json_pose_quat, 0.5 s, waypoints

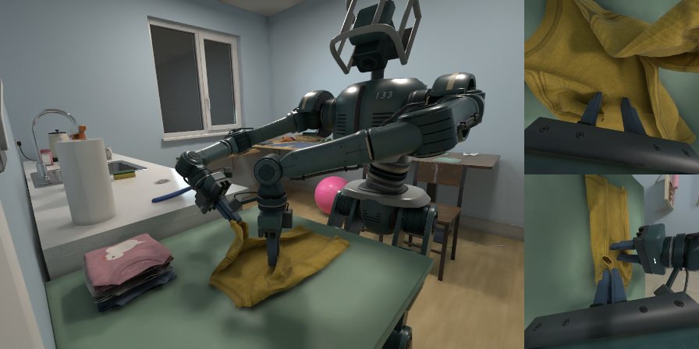R 538 -126 926, -14 76 -63, -13 62 77, 3. L 515 -15 859, 0 -1 -100, -81 -58 0, 34. Base. Camera 897 369 1182, -66 -71 -23, -72 69 -5
{"right": {"position": [0.538, -0.126, 0.926], "rotation": [0.036, 0.088, -0.900, -0.426], "gripper": 0.003}, "left": {"position": [0.515, -0.015, 0.859], "rotation": [0.003, 0.889, -0.457, 0.002], "gripper": 0.034}, "base": [0.000, 0.000, 0.000]}

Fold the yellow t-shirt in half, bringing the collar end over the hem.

{"right": {"gripper": 0.005}, "left": {"position": [0.518, -0.013, 0.858], "gripper": 0.026}}
